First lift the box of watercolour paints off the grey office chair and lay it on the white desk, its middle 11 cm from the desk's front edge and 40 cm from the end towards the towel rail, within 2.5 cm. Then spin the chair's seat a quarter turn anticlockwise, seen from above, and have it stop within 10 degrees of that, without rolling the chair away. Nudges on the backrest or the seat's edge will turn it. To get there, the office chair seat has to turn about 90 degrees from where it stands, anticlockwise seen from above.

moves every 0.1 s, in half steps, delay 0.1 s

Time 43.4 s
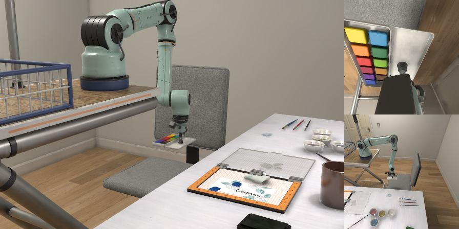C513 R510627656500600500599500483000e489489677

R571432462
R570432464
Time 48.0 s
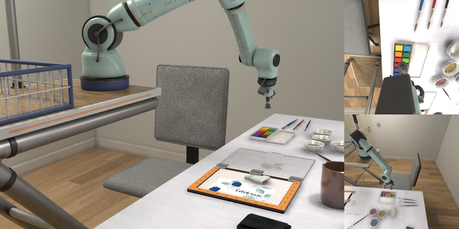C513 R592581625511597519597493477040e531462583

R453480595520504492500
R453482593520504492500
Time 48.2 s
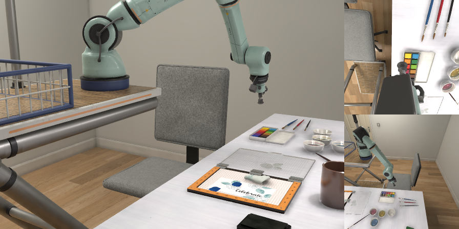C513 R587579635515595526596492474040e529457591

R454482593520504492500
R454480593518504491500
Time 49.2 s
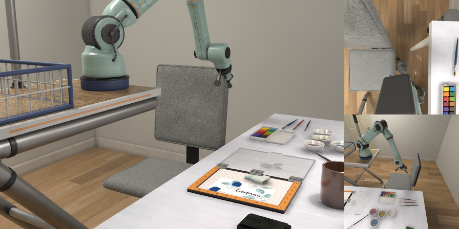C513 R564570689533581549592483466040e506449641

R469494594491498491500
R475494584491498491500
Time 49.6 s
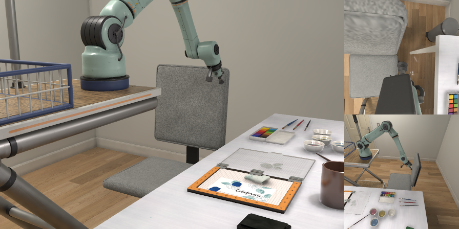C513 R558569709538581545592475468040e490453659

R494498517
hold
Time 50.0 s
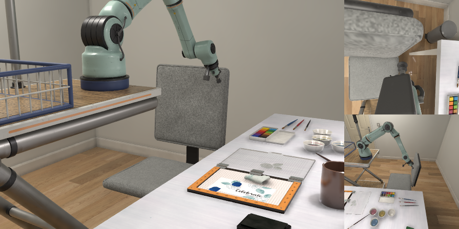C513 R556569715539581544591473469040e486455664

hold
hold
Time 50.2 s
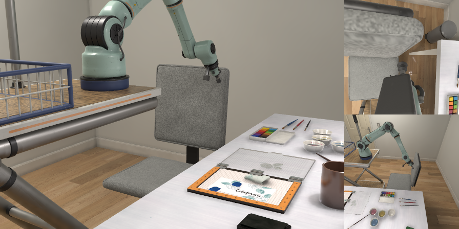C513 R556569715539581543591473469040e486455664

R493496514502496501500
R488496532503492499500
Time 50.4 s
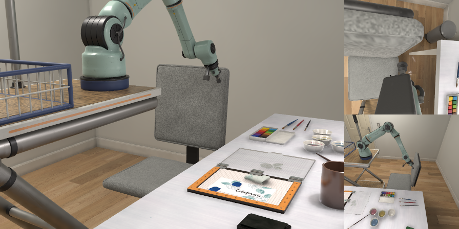C513 R556569715539581543591472470040e485456664

R487498538503492499500
R484498539502492501500
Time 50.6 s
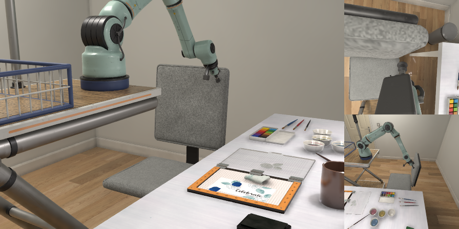C513 R555569719538581545592473472040e486456665

R485498537502492501500
R485496537502490501500
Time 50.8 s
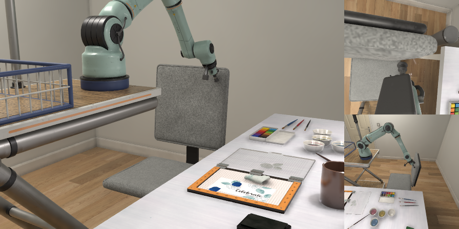C513 R554569723536581547593473474040e486457665

R481498542504490502500
R475498548504488502500
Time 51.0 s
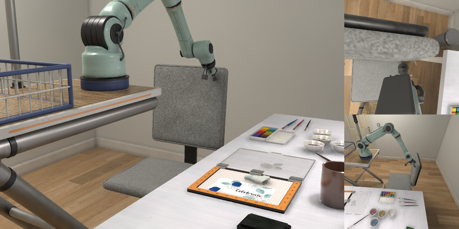C513 R552569727534581548594474478040e486458666

R466498557504486502500
R459498562504486502500
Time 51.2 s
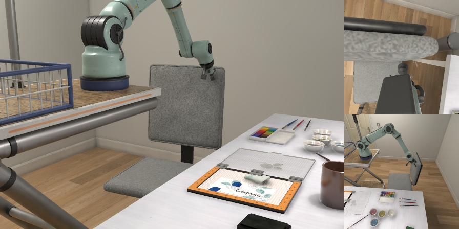C513 R549569733531580551595475482040e487459666

R452498563503484504500
R447498563503482504500
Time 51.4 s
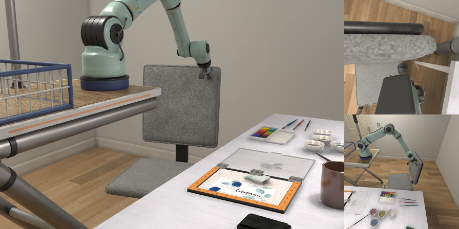C513 R545569740528580554596476486040e486460667

R445498559503482504500
R439498557503482504500
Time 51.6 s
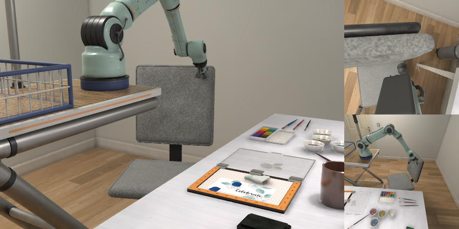C513 R539569746523580556597477493040e487462668

R435498552503484504500
R431498548503484504500
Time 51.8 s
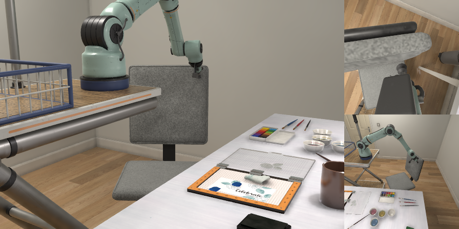C513 R533569753518579558598479499040e487463668

R426498543501482503500
R426498539501482503500
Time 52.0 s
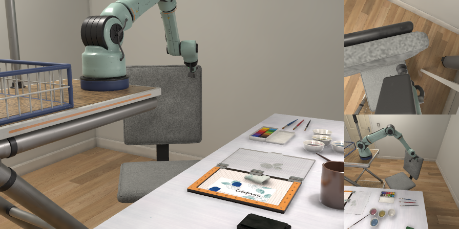C513 R525569758513579560598480505040e485464670

R422498534500482504500
R420498529500482504500
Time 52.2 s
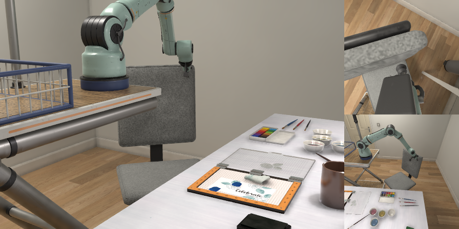C513 R517569762508579561597481512040e484464670

R418498523500484504500
R418498519500484504500
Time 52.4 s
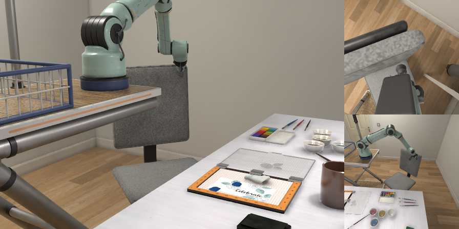C513 R509569765503579561597482519040e483464671

R417496513500482504500
R417496509500482504500
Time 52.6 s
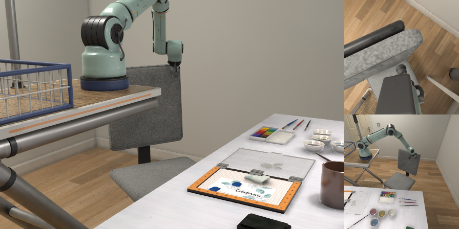C513 R500570767498580561596484524040e482464672

R417496504498484504500
R421496500498486504500
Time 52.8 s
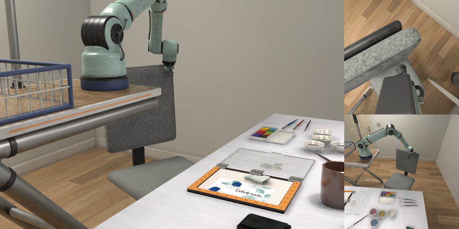C513 R491570767492580560594486531040e481463672

R428496497498486504500
R437496497499486502500
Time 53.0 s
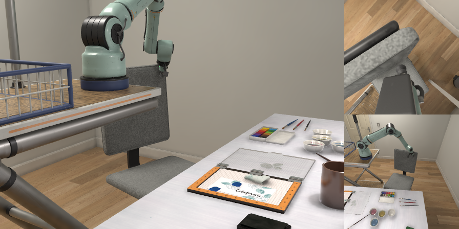C513 R483570767488580559592487536040e479462672

R442496495499488502500
R449496494498490504500
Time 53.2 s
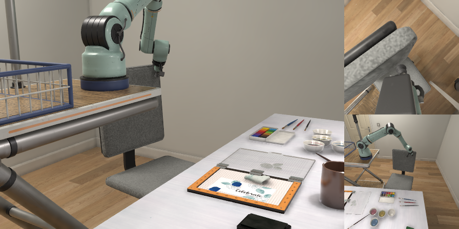C513 R477570766484580558590488541040e478461672

R458496494497492501500
R465496493497494501500
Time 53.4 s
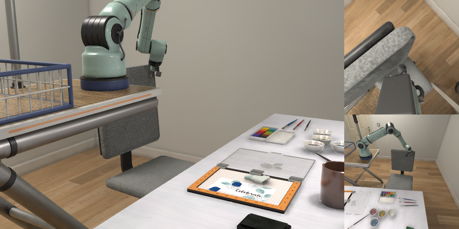C513 R471570765481580557589489545040e478461672

R469496495497496501500
R477496497
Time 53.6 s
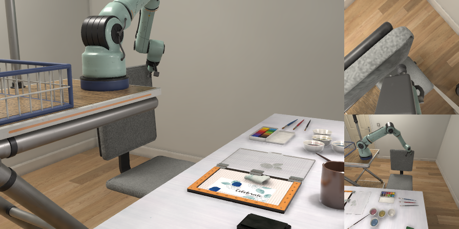C513 R468570764479580556587490547040e477460672

hold
R492496503498500499500
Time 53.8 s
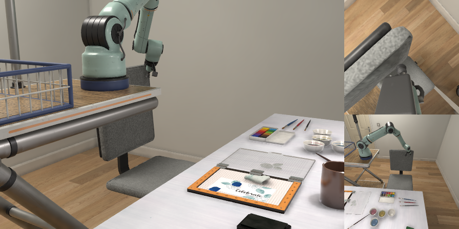C513 R466570763478580556587490548040e476460672

hold
hold
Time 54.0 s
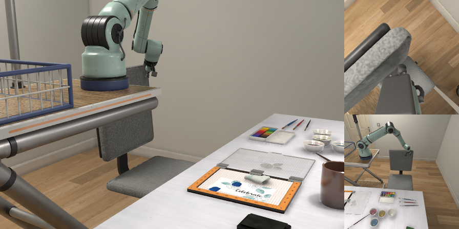C513 R466570763478580555587490549040e476459672

R511488497
R529478488
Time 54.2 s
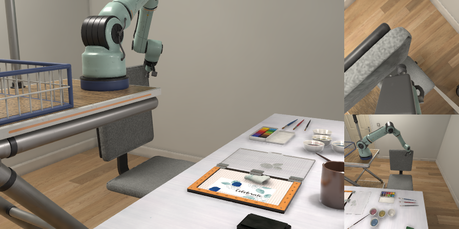C513 R466569763478581555587490549040e476459672

R546470476
R556464470
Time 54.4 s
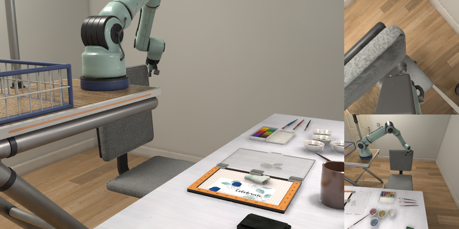C513 R470567761478581555587490548040e479458670

R560462470
R559464472
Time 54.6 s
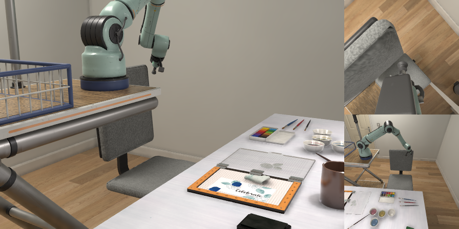C513 R476563758479581555587490548040e484456666

R551470475
R537476481
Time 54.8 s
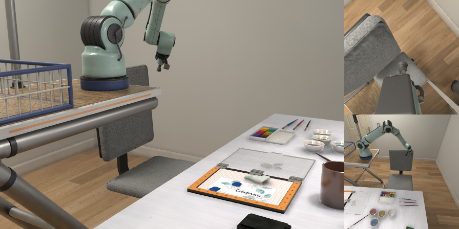C513 R483559755479581555587490548040e490454661

R519484489
hold
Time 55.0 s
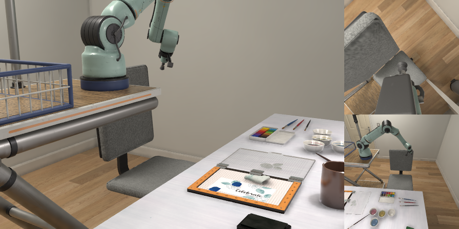C513 R486557754479581555587490548040e493453657

hold
hold
R499498497
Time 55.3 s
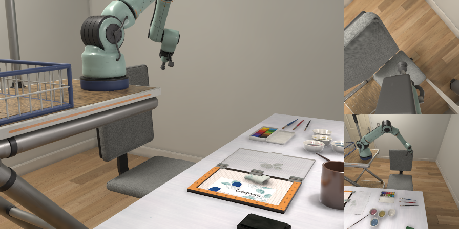C513 R487557754479581555587490548040e494453656

hold
hold
